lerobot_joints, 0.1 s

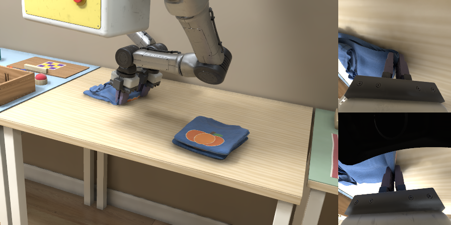R joints 44 7 -95 98 43 -78 94, 300 103 799, 0 15 -99, 0 -99 -15, 7. L joints 72 16 -121 92 68 -74 -92, 427 98 798, 0 30 -96, 1 -96 -30, 11. Torso joints 501. Base. Camera -785 -737 1325, 80 46 -38, 53 -85 8
{"right_j1.pos": 44.3, "right_j2.pos": 6.8, "right_j3.pos": -95.0, "right_j4.pos": 97.5, "right_j5.pos": 42.7, "right_j6.pos": -78.3, "right_j7.pos": 94.0, "right_grip.pos": 7, "left_j1.pos": 72.3, "left_j2.pos": 15.8, "left_j3.pos": -120.9, "left_j4.pos": 91.7, "left_j5.pos": 67.6, "left_j6.pos": -73.7, "left_j7.pos": -91.9, "left_grip.pos": 11, "t1.pos": 501.5, "forward.pos": 0.0, "left.pos": 0.0, "turn_left.pos": 0.0}

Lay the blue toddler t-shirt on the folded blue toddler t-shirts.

{"right_j1.pos": 44.1, "right_j2.pos": 6.6, "right_j3.pos": -95.2, "right_j4.pos": 97.2, "right_j5.pos": 42.6, "right_j6.pos": -78.2, "right_j7.pos": 94.0, "right_grip.pos": 4, "left_j1.pos": 72.2, "left_j2.pos": 16.3, "left_j3.pos": -121.1, "left_j4.pos": 92.0, "left_j5.pos": 67.3, "left_j6.pos": -73.5, "left_j7.pos": -91.9, "left_grip.pos": 6, "t1.pos": 500.9, "forward.pos": 0.0, "left.pos": 0.0, "turn_left.pos": 0.0}
